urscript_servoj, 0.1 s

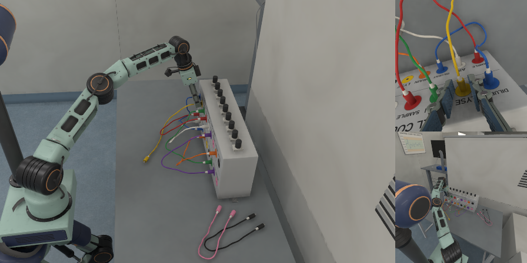R joints -59 65 -73 37 55 84 24, 620 424 1035, 30 0 -95, 2 100 1, 29. Torso joints 309. Base. Camera 336 -885 1972, 17 75 -64, 98 -18 5
servoj([-1.0246, 1.1394, -1.2816, 0.6527, 0.9680, 1.4614, 0.4134])
rq_move(201)
set_torso([0.309])
set_base([0.000, 0.000, 0.0000])

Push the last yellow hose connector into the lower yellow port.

servoj([-1.1052, 1.0806, -1.3154, 0.7486, 0.9261, 1.5011, 0.4803])
set_base([0.000, 0.000, 0.0001])
